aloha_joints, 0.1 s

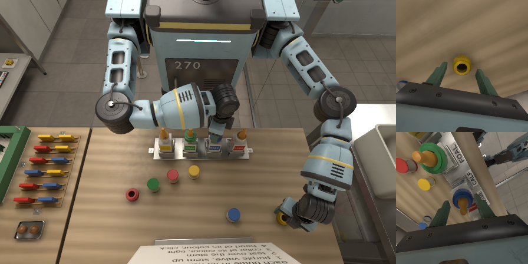R joints 92 4 -88 108 -96 94 33, 301 58 166, 0 0 -100, -94 34 0, 58. L joints 95 29 -114 52 103 -67 -19, 589 315 41, 0 0 -100, 65 76 0, 68. Torso joints 512. Base. Camera 678 -50 863, -48 5 -88, 2 100 4
[1.652, 0.510, -1.988, 0.914, 1.803, -1.177, -0.330, 0.61, 1.608, 0.075, -1.530, 1.880, -1.672, 1.635, 0.578, 0.53, 0.512, 0.000, 0.000, 0.000]

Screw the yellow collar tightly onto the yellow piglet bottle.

[1.611, 0.492, -1.979, 0.873, 1.795, -1.155, -0.346, 0.61, 1.668, 0.093, -1.464, 1.889, -1.594, 1.684, 0.499, 0.62, 0.512, 0.000, 0.000, 0.000]
